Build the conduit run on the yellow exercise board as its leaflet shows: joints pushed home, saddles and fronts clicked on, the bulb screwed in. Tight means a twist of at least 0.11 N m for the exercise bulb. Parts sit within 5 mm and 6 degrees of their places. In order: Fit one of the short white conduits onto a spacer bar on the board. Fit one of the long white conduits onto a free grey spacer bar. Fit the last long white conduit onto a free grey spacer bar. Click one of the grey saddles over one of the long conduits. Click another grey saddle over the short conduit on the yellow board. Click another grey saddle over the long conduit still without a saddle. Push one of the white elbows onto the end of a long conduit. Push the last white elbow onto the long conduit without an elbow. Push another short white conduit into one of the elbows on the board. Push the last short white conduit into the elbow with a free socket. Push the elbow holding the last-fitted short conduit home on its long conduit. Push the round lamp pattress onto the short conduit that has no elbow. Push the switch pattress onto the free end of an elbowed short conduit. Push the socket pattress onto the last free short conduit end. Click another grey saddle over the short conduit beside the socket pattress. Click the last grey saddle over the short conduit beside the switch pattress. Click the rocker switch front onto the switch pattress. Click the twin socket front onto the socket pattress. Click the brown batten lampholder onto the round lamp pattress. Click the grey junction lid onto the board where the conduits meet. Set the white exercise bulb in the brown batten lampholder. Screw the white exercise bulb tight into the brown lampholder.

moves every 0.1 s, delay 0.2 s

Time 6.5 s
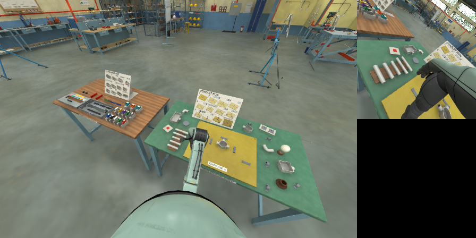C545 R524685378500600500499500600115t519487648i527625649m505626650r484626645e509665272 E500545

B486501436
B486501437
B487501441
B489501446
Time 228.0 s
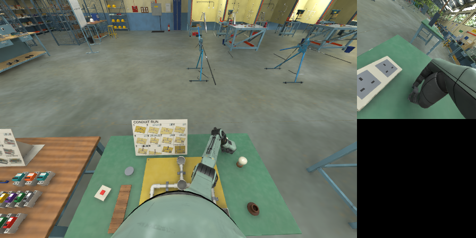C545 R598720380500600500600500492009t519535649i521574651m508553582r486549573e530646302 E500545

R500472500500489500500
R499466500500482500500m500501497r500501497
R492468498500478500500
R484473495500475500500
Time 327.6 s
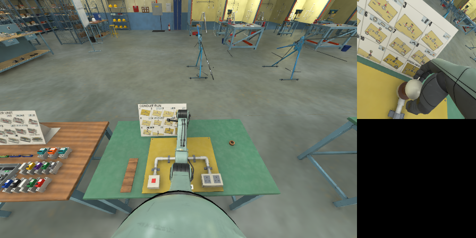C545 R505693404498597475510526596066t519513649i531598650m508599650r487548580e504649306 E500545

R498500499501463501500
R499500499501463501500
R499499499501463502500
R499499498501463502500
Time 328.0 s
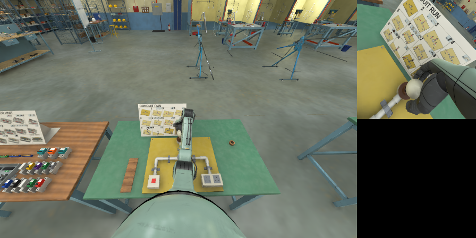C545 R504693404512597480450523583066t519513649i531598650m508599650r487548580e508646309 E500545

R500500498501462502500
R500500498501461502500
R500499499500462502500
R500499499500462502500
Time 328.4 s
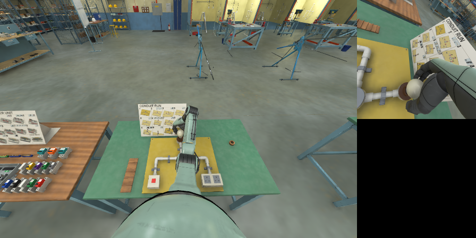C545 R504693404519598492411520542066t519513649i531598650m508599650r487548580e511639316 E500545

R500499498500461502500
R501499498500465501500
R501499499499470501500
R500500499499480501500
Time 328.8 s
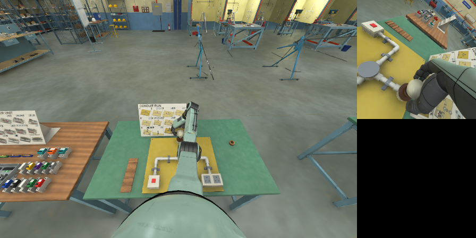C545 R505693404518598503403518487066t519513649i531598650m508599650r487548580e512626326 E500545

R499499499500491501500
R500499499500498500500
hold
R500500500
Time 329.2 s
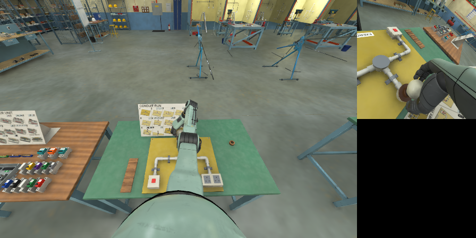C545 R505693403516599505407517469066t519513649i531598650m508599650r487548580e512620330 E500545

Rt500504500i499496500m500496500
R500500500500501500500t500505500i499495500m500495500
R500500500t500505500i500495500m500494500
R500500500500502500500t500504500i500495500m500494500
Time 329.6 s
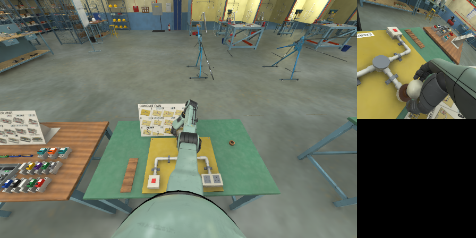C545 R505693403516599505406517469060t519516649i531595650m508596650r487548580e512620330 E500545

Rt500504500i500495500m500494500
R500500500500501500500t500504500i500495500m500494500
R500500500500501500500t500499500i500495500m500500499
R500500500500502500500t500502500i500499500m500498499
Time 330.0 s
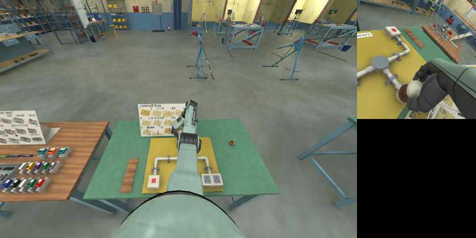C545 R505693403516599505406517471052t520519649i531590650m508590651r487548580e512621330 E500545

R500500500500506500500t500507499i500498499m500496498r500500498
R500500501500513500500t501513498i499496499m500494499r500500496
R500500502500522500500t501514498i499495499m500493499
R500500502500532500500t501514498i499494499m500492498r500500496
